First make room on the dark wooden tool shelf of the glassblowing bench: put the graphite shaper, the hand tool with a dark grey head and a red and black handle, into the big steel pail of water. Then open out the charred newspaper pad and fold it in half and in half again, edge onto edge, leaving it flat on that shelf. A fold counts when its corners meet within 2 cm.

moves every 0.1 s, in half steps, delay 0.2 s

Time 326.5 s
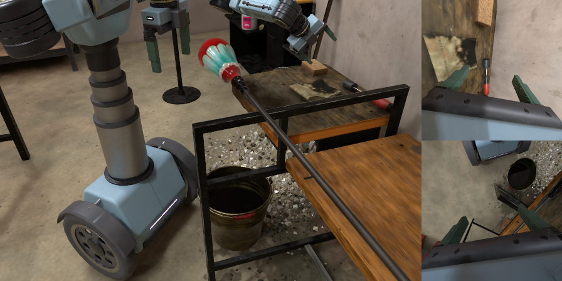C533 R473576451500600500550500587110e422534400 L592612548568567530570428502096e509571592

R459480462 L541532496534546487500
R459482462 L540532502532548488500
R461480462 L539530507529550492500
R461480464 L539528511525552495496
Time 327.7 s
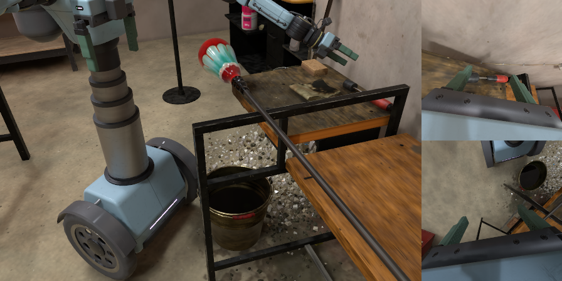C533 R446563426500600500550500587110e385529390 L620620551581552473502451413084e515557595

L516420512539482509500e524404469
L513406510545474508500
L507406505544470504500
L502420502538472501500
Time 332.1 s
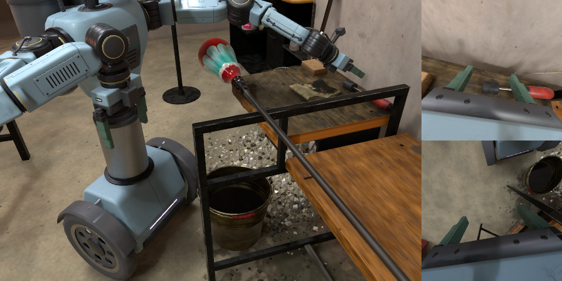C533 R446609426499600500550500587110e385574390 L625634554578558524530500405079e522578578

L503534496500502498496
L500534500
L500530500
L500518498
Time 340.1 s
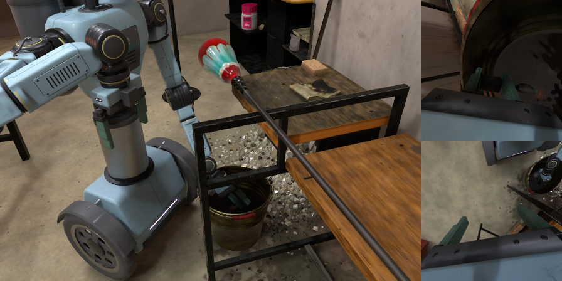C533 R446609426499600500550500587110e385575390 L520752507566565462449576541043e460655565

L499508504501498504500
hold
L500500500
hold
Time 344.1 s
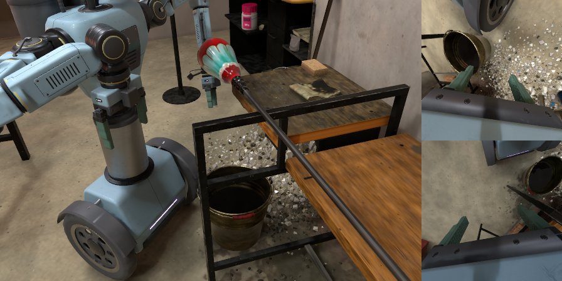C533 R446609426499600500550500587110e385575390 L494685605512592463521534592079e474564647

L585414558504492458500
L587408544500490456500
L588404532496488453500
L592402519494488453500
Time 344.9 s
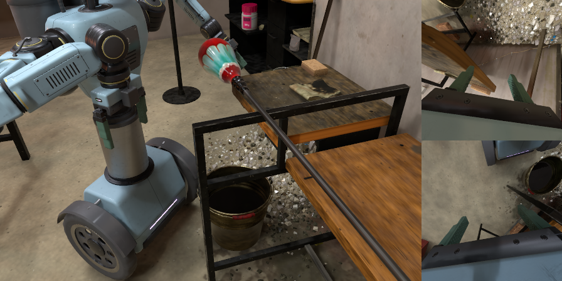C533 R446609426499600500550500587110e385575390 L531649620566569470523520595076e443559654

L598462465495486489500
L577476466496488497500
L554486473498492502500
L531494482500496502500
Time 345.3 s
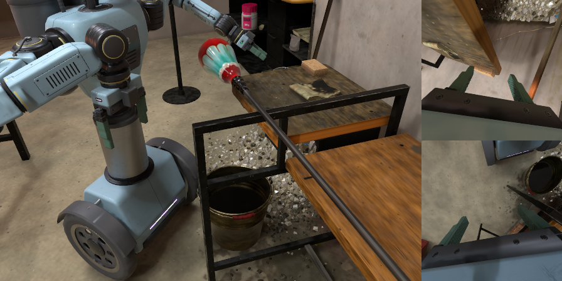C533 R446609426499600500550500587110e385575390 L553638613577558475516521596076e446574655

L511498491
hold
L500500500
hold
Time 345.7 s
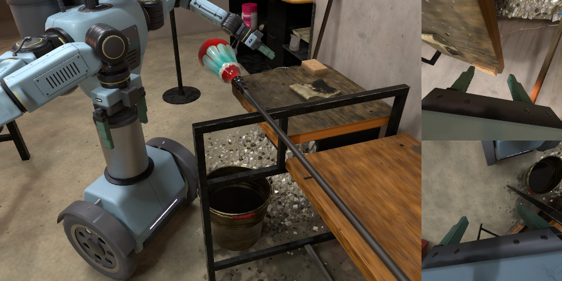C533 R446609426499600500550500587110e385575390 L559637610578559477513522597073e454577655

hold
hold
L516498488499496504500
L538496473499492506500
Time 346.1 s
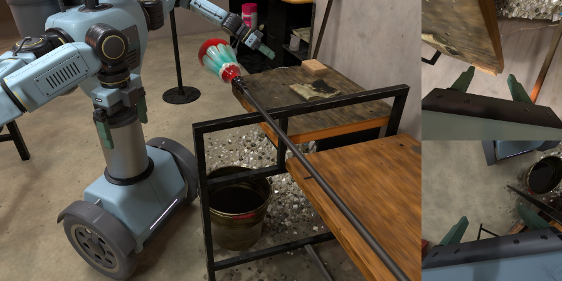C533 R446609426499600500550500587110e385575390 L559637610578559476513522597073e454576655

L559492454500490512500
L573490439501486520500
L576490422504484529500
L573486411505482535500
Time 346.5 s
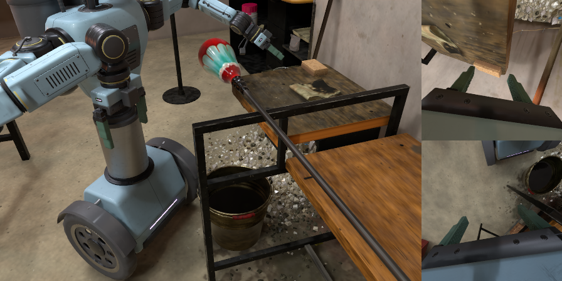C533 R446609426499600500550500587110e385575390 L568636603574564481505523597073e464577652

L566486402509482538500
L561490397511482540497
L555498395511482540500e621490371
L549506394511480536500e607486355
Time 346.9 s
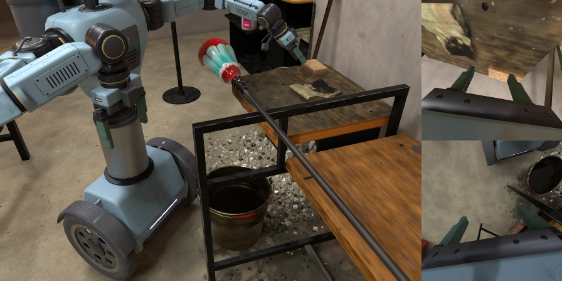C533 R446609426499600500550500587110e385575390 L584633583556582494487517598073e492578637

L542518401511480526500e582494358
L536532414510482518500
L528532441507486509500
L517526462506490503500
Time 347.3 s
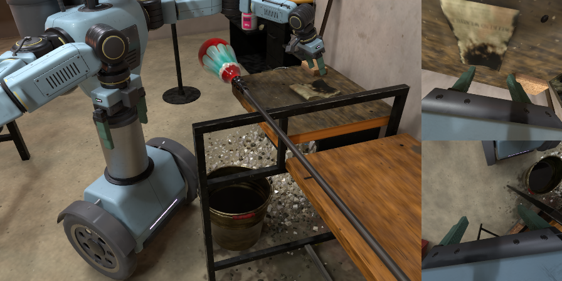C533 R446609426499600500550500587110e385575390 L594636561535593507470504595070e515577607

L508514483
hold
hold
hold
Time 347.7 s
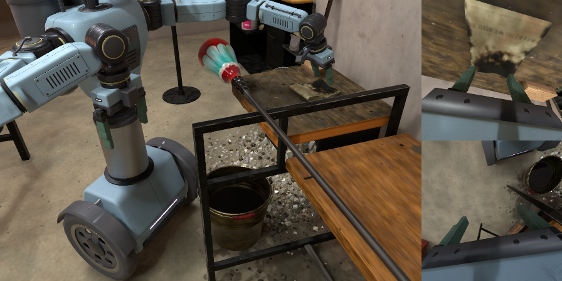C533 R446609426499600500550500587110e385575390 L597640553531594513464500593070e520579591

hold
hold
hold
L502500502
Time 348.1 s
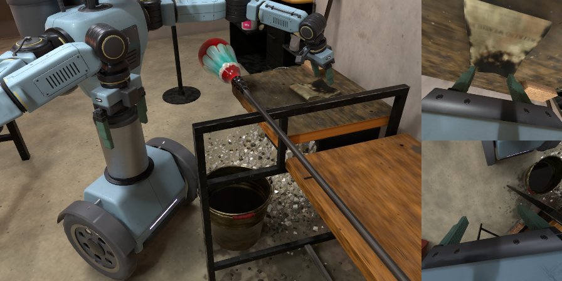C533 R446609426499600500550500587110e385575390 L597640554532594512464500593070e520579591

hold
hold
hold
L502508502
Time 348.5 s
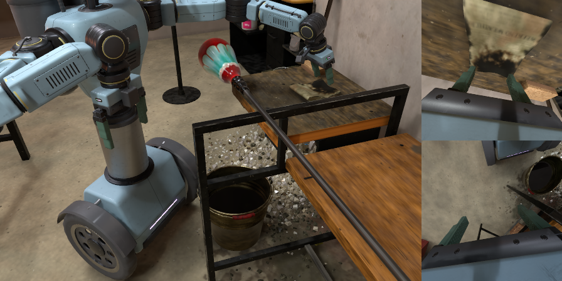C533 R446609426499600500550500587110e385575390 L598640554532594512464500593070e520579592

L507520505
L511530508
L511532508
L511532510
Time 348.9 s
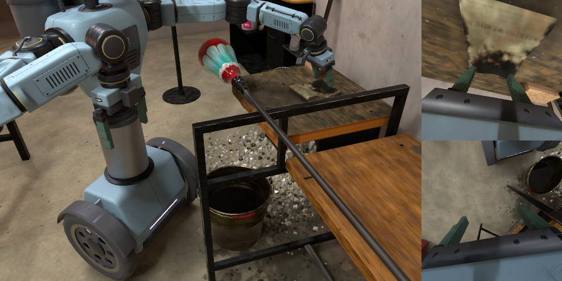C533 R446609426499600500550500587110e385575390 L599644555532594512464500593070e520581590

L511528508
L507522505
L506512503
L504510503
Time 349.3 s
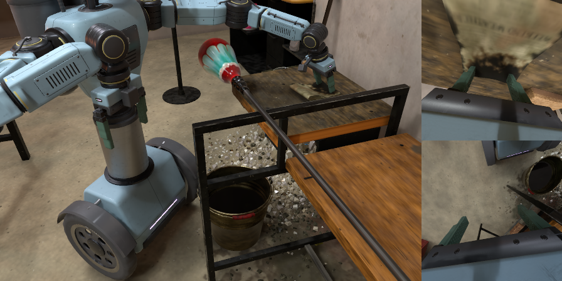C533 R446609426499600500550500587110e385575390 L601649556532594512464500593070e520584588

hold
L500508502
hold
hold
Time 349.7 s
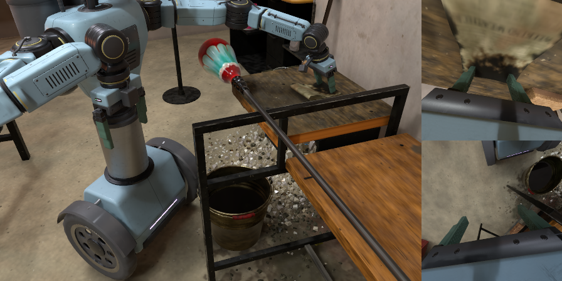C533 R446609426499600500550500587110e385575390 L601649557532594513464500593070e521584587

hold
hold
hold
L495508503498502502500
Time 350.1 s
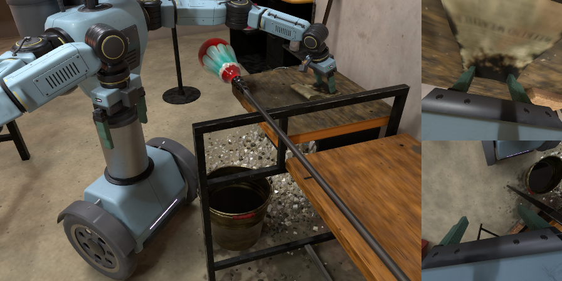C533 R446609426499600500550500587110e385575390 L601649557532594513464500593070e521584588

L489508507498510502500
L478508511499520504500
L471510516499528506500
L467512520499532508500
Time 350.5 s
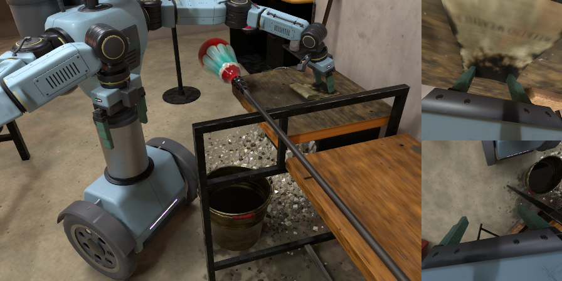C533 R446609426499600500550500587110e385575390 L599649557532594510471500596070e520584592

L465514519499534510500
L463516519499534510500
L463516521499534510500
L462518523501536510500
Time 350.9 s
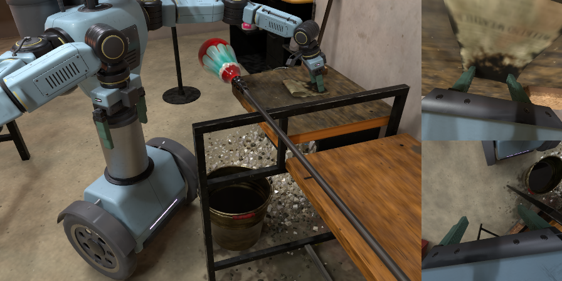C533 R446609426499600500550500587110e385575390 L593650561528596501496500600070e517583603

L462518523501536510500
L462518525501534510500
L464518525503534510500
L464518525503536510500
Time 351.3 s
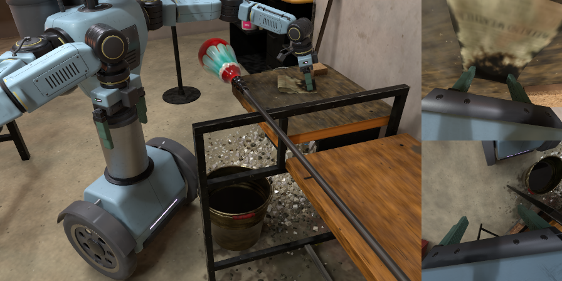C533 R446609426499600500550500587110e385575390 L586650565523597495522500598070e513583611

L464518525503536510500
L466518528505536511500
L466516528505534511500
L468516528505534509500
